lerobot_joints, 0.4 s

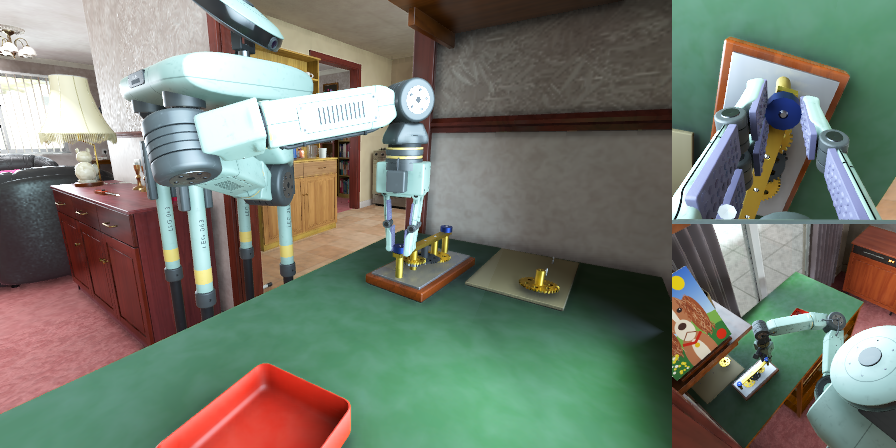R joints 60 104 -70 119 -68 99 -43, 615 16 895, 0 0 -100, -96 -28 0, 23. Torso joints 551. Base. Camera 931 -485 1083, -67 70 -25, 72 69 -1
{"j1.pos": 60.2, "j2.pos": 104.1, "j3.pos": -70.5, "j4.pos": 119.1, "j5.pos": -67.9, "j6.pos": 99.5, "j7.pos": -43.0, "grip.pos": 19, "t1.pos": 551.2, "forward.pos": 0.0, "left.pos": 0.0, "turn_left.pos": 0.0}

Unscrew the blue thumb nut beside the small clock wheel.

{"j1.pos": 60.0, "j2.pos": 103.5, "j3.pos": -70.2, "j4.pos": 119.1, "j5.pos": -68.3, "j6.pos": 100.1, "j7.pos": -94.6, "grip.pos": 12, "t1.pos": 551.5, "forward.pos": 0.0, "left.pos": 0.0, "turn_left.pos": 0.0}
